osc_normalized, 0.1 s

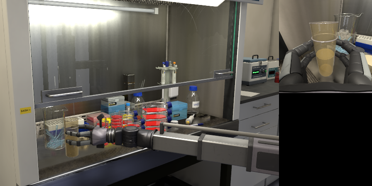R 921 534 893, 72 69 -1, 69 -72 0, 49, tips 18 -33 147, 18 32 147, -18 32 147, -18 -32 147. Camera -147 1070 1296, 75 -63 -19, -64 -77 1

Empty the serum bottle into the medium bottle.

[0.000, 0.000, 0.000, 0.000, 0.000, 0.000, 0.47, 0.000, 0.007, -0.001, 0.000, -0.007, -0.003, 0.000, -0.006, -0.001, 0.000, 0.008, -0.004]
